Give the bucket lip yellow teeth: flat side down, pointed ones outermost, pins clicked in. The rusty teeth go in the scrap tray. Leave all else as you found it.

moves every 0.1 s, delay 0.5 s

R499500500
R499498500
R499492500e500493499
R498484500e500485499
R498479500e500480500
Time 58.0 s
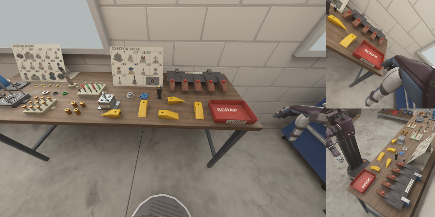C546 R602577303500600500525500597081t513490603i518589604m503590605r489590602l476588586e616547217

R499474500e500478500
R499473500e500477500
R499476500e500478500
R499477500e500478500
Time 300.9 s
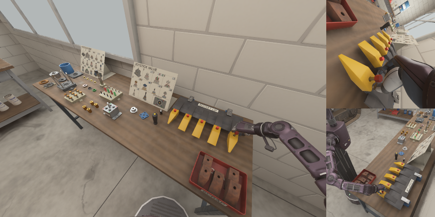C546 R606637333516594530414498551016t512519605i512560606m505536562r492535554l482534547e608583246

R509499493499500499500
R506501495
R501503498500500499500
R498507500
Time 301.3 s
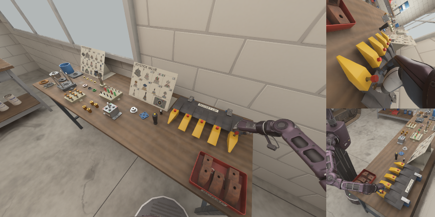C546 R607633333516594530414498552016t512519605i512559606m505536562r492534556l482533550e609581245

R498511499
R500513499i501500499
R500512500
R500512500
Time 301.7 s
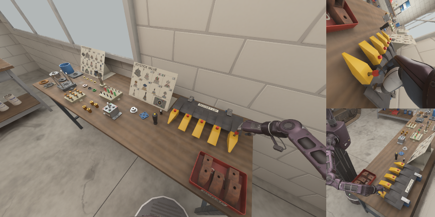C546 R610633330517594530414499552016t512519605i512559606m505536562r492534556l482533550e609581244

R500512500
R500513500i501500501
R499514499i501501502
R499512499
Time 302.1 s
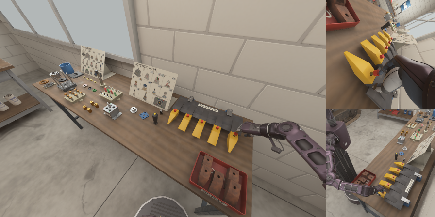C546 R610635331517594530414499552016t512519605i512559605m505536562r492534556l482533550e609582245

R500509497
R501509497
R501510499
R501510501i502498500
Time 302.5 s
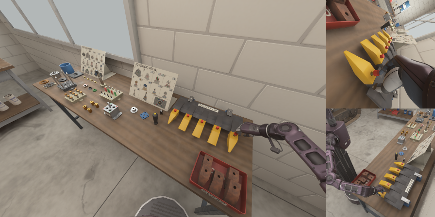C546 R611637331517594531414498552016t512519605i512559604m505536562r492534556l482533550e609583246

R500510501
R499511501i502497500
R499509500
R500500499e502495499
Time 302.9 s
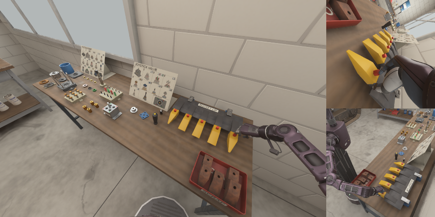C546 R611639331517594531414499552017t512519605i512561606m505536562r492534556l482533550e608584245

R500489499i502498501e505489498
R502479498i502497500
R503475496i500499500
R501484497i499501499
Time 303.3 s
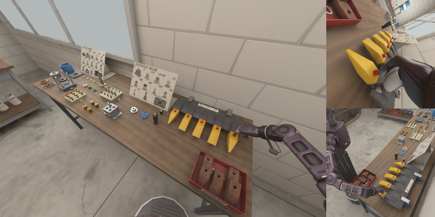C546 R611639331517593531414498552016t512519605i512560605m505536562r492534556l482533550e608584246

R500494499
Ri499501500
hold
R498498499t500494500i499507500
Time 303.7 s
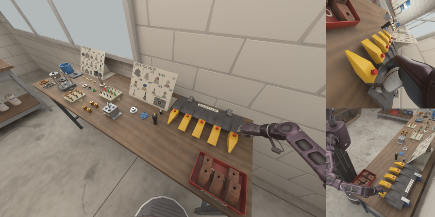C546 R611633330517594530414500552015t512519605i514558606m505536562r492534556l482533550e610579243

R498489498t501482500i500518500
R497479496t500472499i500528499
R492473487t500477498
R485472478t500487498
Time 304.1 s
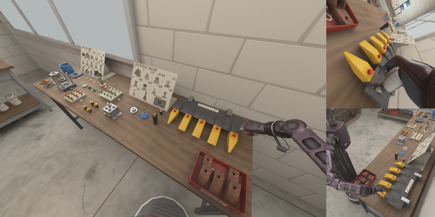C546 R612631330518594530414500552016t512519605i513559605m505536562r492534556l482533550e610579243

R480477469
R478484464i500502499
R477488463
R478489465
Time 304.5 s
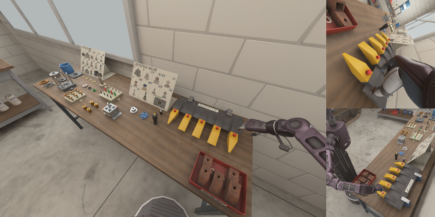C546 R611627329518594530414500551042t513502605i512578606m505536562r492534556l482533550e611577242

R482491472
R486494480
R492497490
R497499497
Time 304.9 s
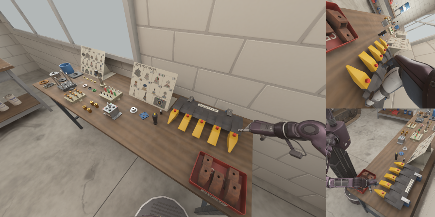C546 R604617317518594530414500552060t513489603i513587605m505536562r492534556l482533550e615569229

hold
hold
hold
hold
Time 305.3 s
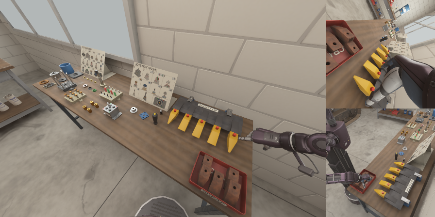C546 R597613305518594530414500552059t513489603i513585605m505536562r492534556l482533550e616561217

hold
R499500501
hold
hold
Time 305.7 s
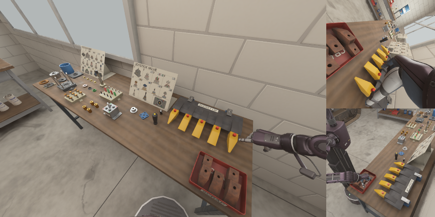C546 R596613304518594530414500552059t513489603i513585605m505536562r492534556l482533550e616561216

R499500500
hold
hold
hold
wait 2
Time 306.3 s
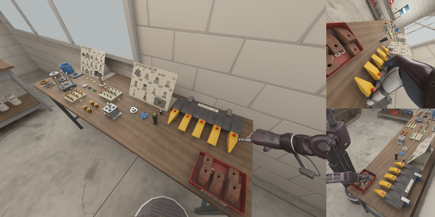C546 R596613304518594530414500552059t513489603i513585605m505536562r492534556l482533550e616561216

hold
hold
hold
hold
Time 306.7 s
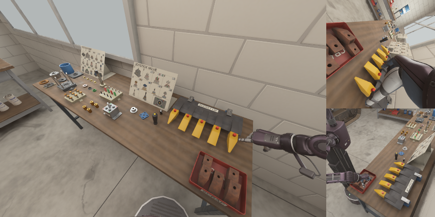C546 R596613304518594530414500552059t513489603i513585605m505536562r492534556l482533550e616561216

hold
hold
hold
hold
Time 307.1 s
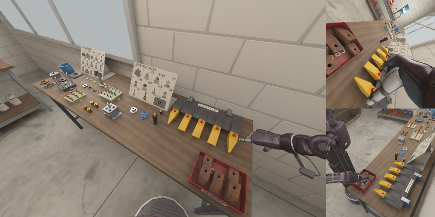C546 R596613304518594530414500552059t513489603i513585605m505536562r492534556l482533550e616561216

done
